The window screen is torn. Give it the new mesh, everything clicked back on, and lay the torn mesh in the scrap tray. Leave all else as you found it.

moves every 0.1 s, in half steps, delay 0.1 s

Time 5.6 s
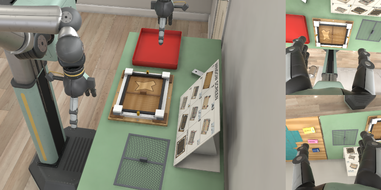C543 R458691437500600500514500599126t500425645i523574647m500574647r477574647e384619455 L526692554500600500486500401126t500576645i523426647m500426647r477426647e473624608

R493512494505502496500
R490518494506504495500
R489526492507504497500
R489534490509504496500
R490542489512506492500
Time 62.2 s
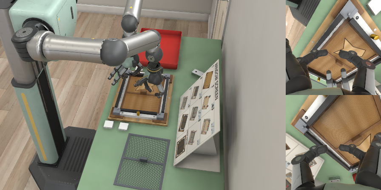C543 R515774539501600498437502577025t500478629i523601630m500520631r477602629e478671485 L490774576497600502582501557024t500522629i523398629m500480631r477397629e498669639

R450500464498556501500e484492461 L531500538503444496500
R452500465497556499500e484486466 L530500536503444496500
R452498465497556499500e483496464 L530498539502446495500
R452500463499556498500 L530498539502446495500
R453502467499554498500 L530502535503446496500
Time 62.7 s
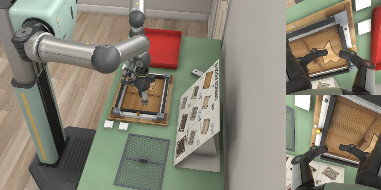C543 R502774529500600496485504599025t500478629i523603629m500520631r477602629e472671473 L499774587499600504542497591024t500522629i523398629m500480631r477397629e497670650

R460506470498548501500e485500474 L527506529501452497500
R467514476498538501500e491492485 L521512526501464497500
R481522487500520500500e497502495 L512522516502480499500
R491524495500508500500e502512499 L503524507502490499500
Re503508501
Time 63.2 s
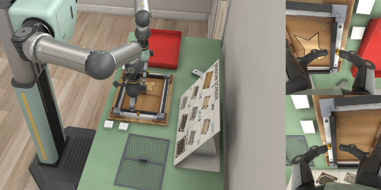C543 R495778524499600495514505599025t500478629i523603629m500520631r477602629e470671468 L504778592499600505514495599024t500522629i523398629m500480631r477397629e496673654

R497502499 L498502501
hold
hold
R499512503 L499512498
R501528502 L501528497
